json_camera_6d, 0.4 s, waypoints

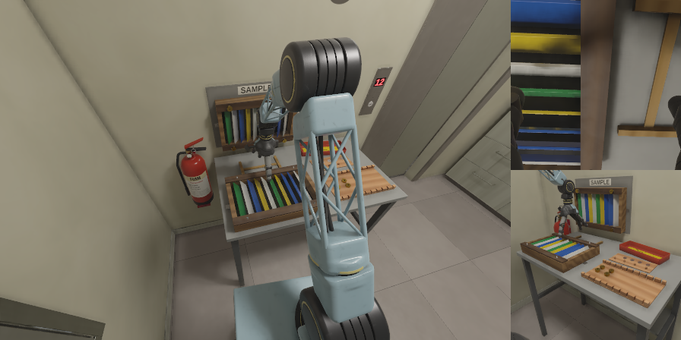R 46 -25 995, -1 71 70, -24 -68 69, 152, tips 0 -89 177, 30 119 161, 0 90 178, -30 123 158. Base. Camera 796, 0 -71 -70
{"arm": {"position": [0.046, -0.025, 0.995], "rotation": [-0.971, 0.161, -0.176, -0.239, -0.684, 0.690], "gripper": 0.152, "thumb": [0.000, -0.089, 0.177], "index": [0.030, 0.119, 0.161], "middle": [0.000, 0.090, 0.178], "ring": [-0.030, 0.123, 0.158]}, "base": [0.000, 0.000, 0.000]}

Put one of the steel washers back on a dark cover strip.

{"arm": {"position": [0.057, -0.030, 0.997], "rotation": [-0.962, 0.185, -0.200, -0.273, -0.677, 0.684], "gripper": 0.145, "thumb": [0.000, -0.084, 0.176], "index": [0.030, 0.125, 0.157], "middle": [0.000, 0.081, 0.178], "ring": [-0.030, 0.124, 0.157]}, "base": [0.000, 0.000, 0.000]}
